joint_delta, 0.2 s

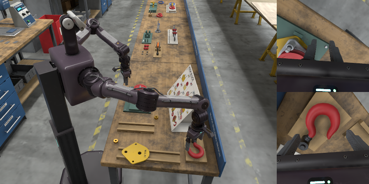R joints 103 67 -127 59 -71 17 -14, 466 -598 944, 0 0 -100, -99 -12 0, 110. L joints 108 31 -126 105 -61 8 -32, 461 149 940, 0 0 -100, 23 97 0, 30. Torso joints 790. Base. Camera -241 -1112 1920, 44 67 -60, 83 -55 -1

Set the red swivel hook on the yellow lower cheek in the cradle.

R474487501484515509508500 L500500500499500500500500 B500500500
